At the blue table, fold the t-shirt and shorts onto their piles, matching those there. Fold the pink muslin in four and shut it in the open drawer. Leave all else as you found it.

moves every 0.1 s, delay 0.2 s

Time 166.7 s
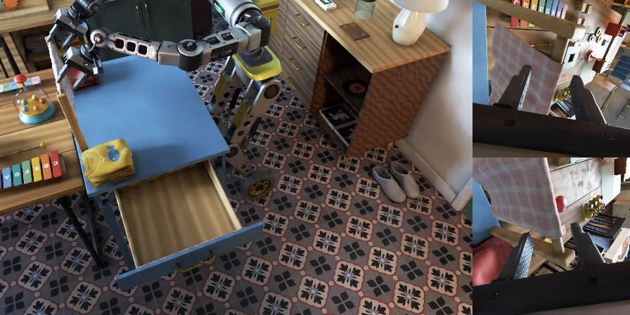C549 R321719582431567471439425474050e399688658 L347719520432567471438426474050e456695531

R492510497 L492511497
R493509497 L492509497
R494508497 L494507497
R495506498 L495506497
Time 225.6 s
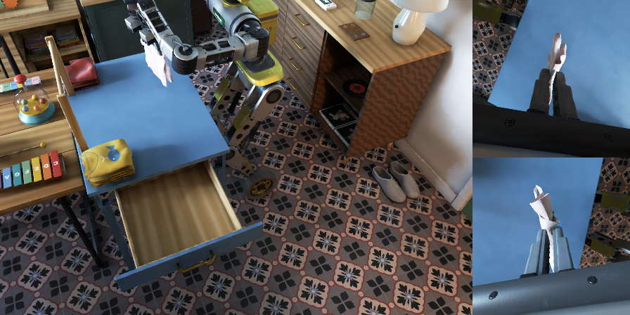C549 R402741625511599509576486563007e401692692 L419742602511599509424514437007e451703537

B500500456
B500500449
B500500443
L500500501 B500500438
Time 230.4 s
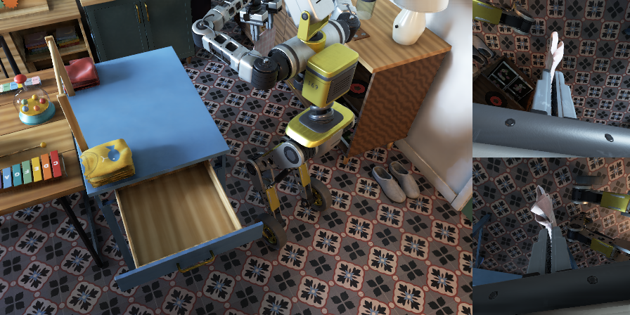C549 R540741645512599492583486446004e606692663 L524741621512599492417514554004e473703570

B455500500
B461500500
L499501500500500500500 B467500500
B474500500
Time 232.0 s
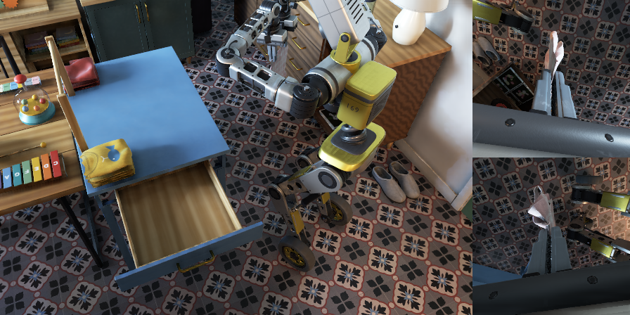C549 R546741614513599494590486459004e606692644 L534742588513599494410514541004e490703531

L499500499500499500500 B500500574
B500500576
B500500578
B500500579
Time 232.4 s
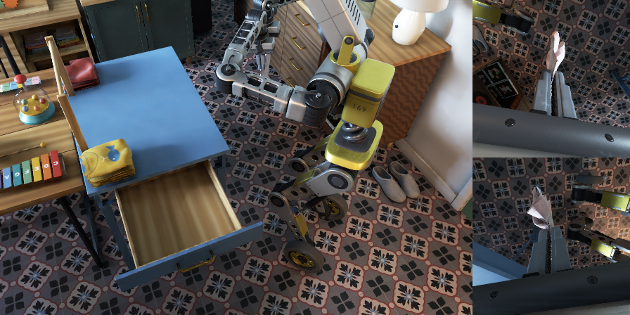C549 R526741599514599497597486482004e573692642 L520742570514599498402514517004e491703501

B500500578
B500500576
B500500573
B500500568
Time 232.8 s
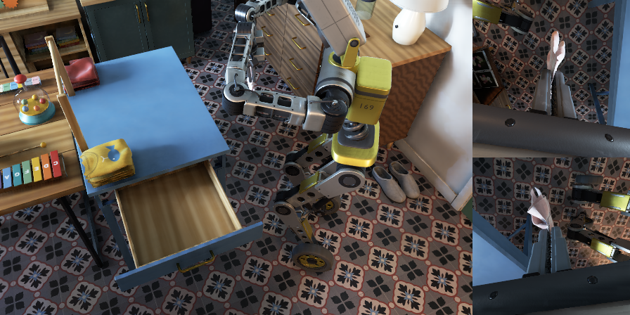C549 R511741582514599500599486503004e552692635 L512742553514599501401514496004e497703483

B500500563
B500500557
B500500549
B500500541
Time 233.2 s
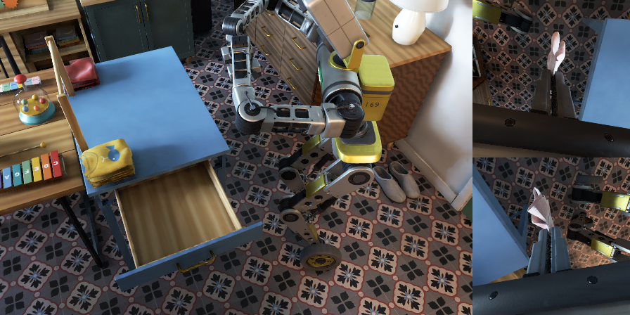C549 R500741560514599504595486526004e525692620 L507742532513599504405514473004e511703459

R500500501 L500500501499500500500 B500500532
B500500523
B500500514
R500500501 B502500507
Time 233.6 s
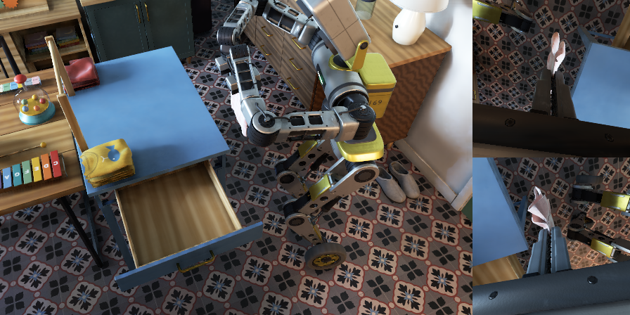C549 R496741550513599505592486536004e516692614 L506742523513599505408514463004e517703452

B511500512
R500500501 B527500527
R498501499 B541501542
B550502551
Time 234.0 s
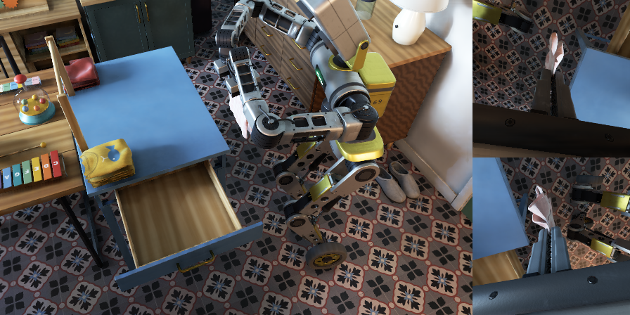C549 R493741545512599505590486541004e506692608 L504741518512599505410513458004e516703446

B553503554
B549503551
B540502541
B525501526
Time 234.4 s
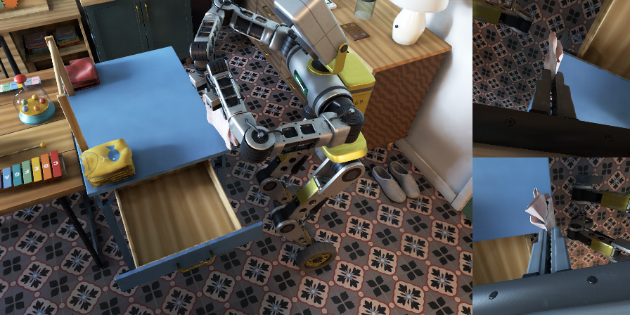C549 R468741524512599508583486554004e471692588 L483742499511599507418514445004e507703430

B509500510
R502499502
hold
hold
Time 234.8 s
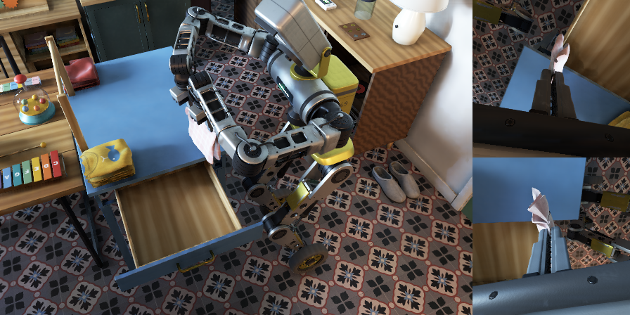C549 R459742513512599509579486560004e462692581 L476742490511599508422514440004e505703425

L499500500500500500500
L500500500
hold
hold
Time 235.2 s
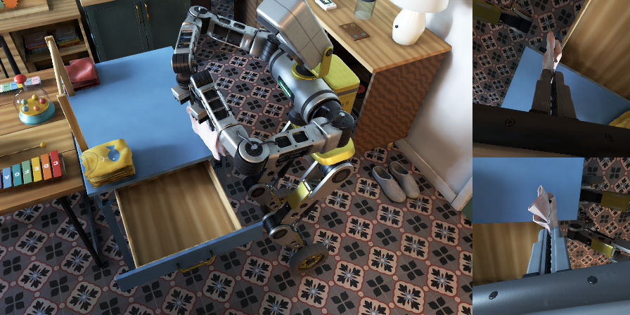C549 R460741514511599508579486560004e462692581 L477742491511599508421514440004e505703425

L500500500
hold
hold
hold
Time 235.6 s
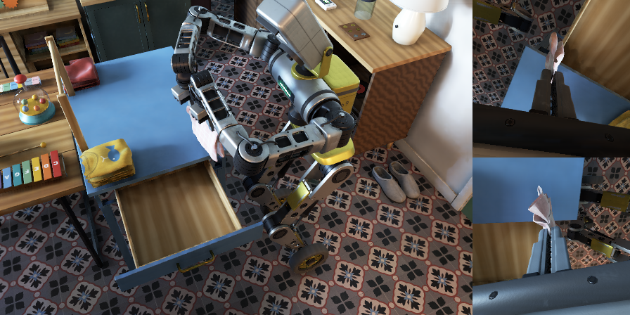C549 R460741514511599508579486560004e462692581 L476742491511599508421513440004e505703425

hold
hold
hold
hold
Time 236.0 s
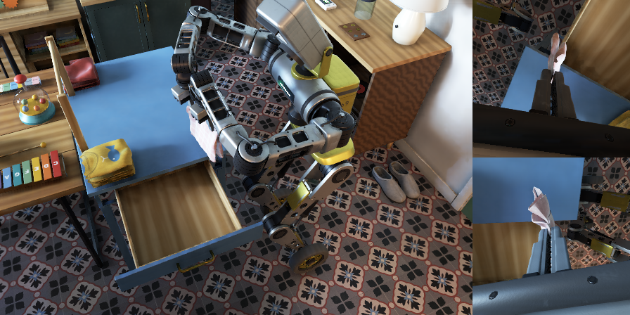C549 R460741514511599508579486560004e462692581 L476742491511599508421513440004e505703425

hold
hold
hold
hold
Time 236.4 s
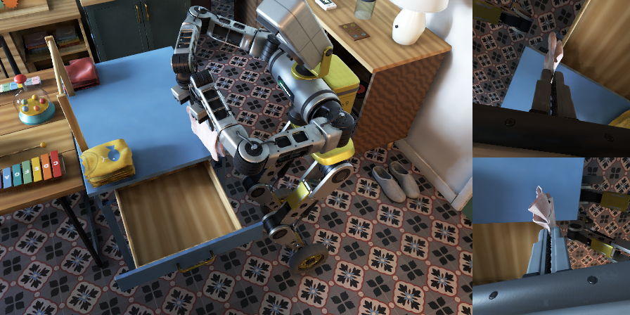C549 R460741514511599508579486560004e462692581 L476742491511599508421513440004e505703425

hold
hold
hold
hold
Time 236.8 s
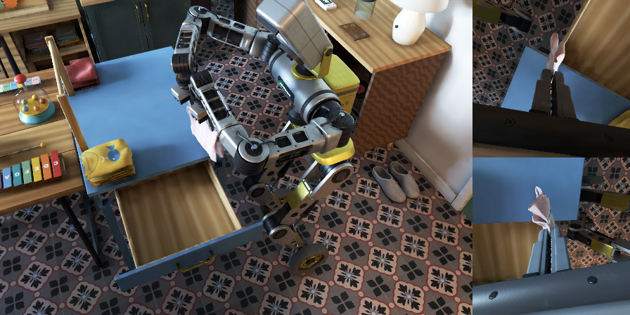C549 R460741514511599508579486560004e462692581 L476742491511599508421513440004e505703425

R499500491499502502500 L499499491499502501500
R498499482498503504500 L498499482498504503500
R497499478497503504500 L496499477497503504500
R496499478496502504500 L495499476497501504500e509491487
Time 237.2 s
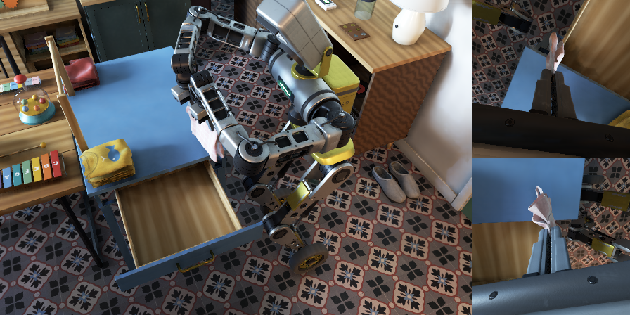C549 R459742511510599507580488558004e461691578 L476741488510599507420512442004e507703423

R494500477496501505500 L494500476496501505500e512484485
R493500476497500505500 L493500476496501505500
R492500476497501505500 L492499475496501505500
R491500475496501506500 L490500474496501505500
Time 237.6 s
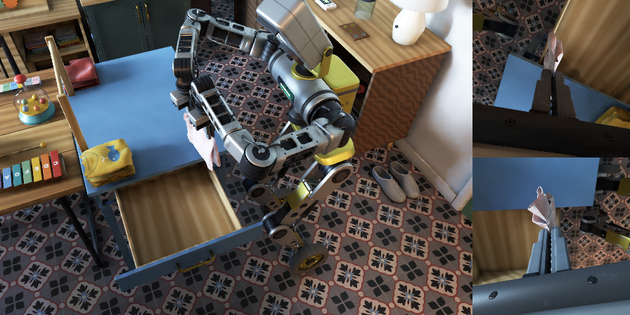C549 R458741503504600502582495557004e461691573 L474741479504600503418504443004e510699418

R490501473496501506500 L489500472496501506500
R489502471496501506500 L488501470496501506500
R487503469495501507500 L486503467496501506500
R485504467495502507500 L484504465495502506500
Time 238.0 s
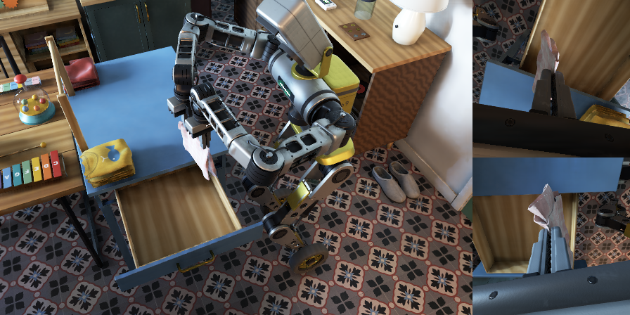C549 R453741490495600497583506555004e460690562 L469741466494600496417493445004e516699410

R484505466495502507500 L482505464495502507500
R482506466495502507500 L480506464495501508500
R480507467495502508500 L479507466495502508500e510503490
R479507469496502508500 L478508468495502507500e510502491
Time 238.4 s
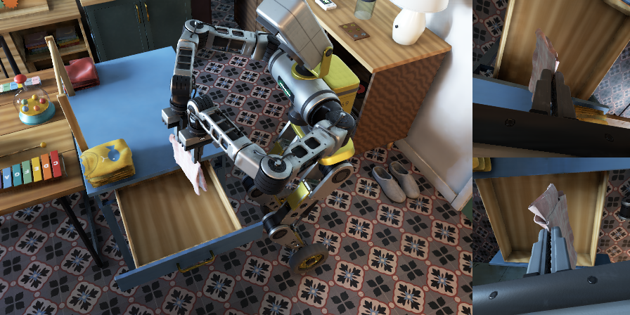C549 R447743477486599491583517553004e460691554 L462743452486599491416483448004e520700406

R479508472496502508500 L477508471495502507500e506506494
R478509475495502508500 L477508474495502508500e503510496
R476510479494502508500 L475509477495502509500
R474512481495502509500 L473512479495502509500
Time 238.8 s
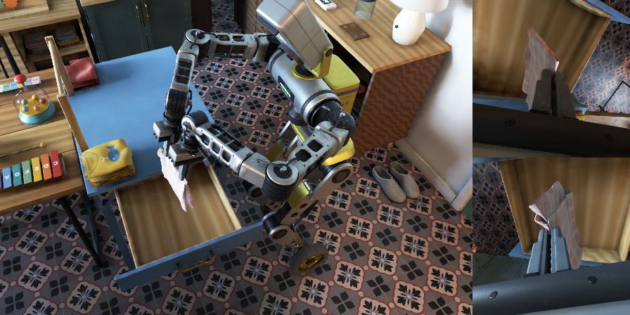C549 R437747461473595485582531548003e462694540 L451747437473595484418469453004e523703402

R472515481495502510500 L471514480495502509500
R471518481494502510500 L470517480495502509500
R472519483494502510500 L471519482495502510500
R474520485495502509500 L474520484495502509500
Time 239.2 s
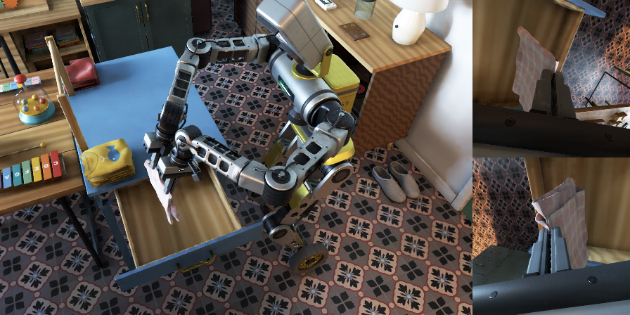C549 R425753453460589479578545543003e463699534 L439752427460589478421455458004e522708403

R479520488496502507500 L478520487496501508500
R482521492497501506500 L482520491497501506500
R486522495498500505500 L487521494498500505500
R490523497499500504500 L491522496499500504500
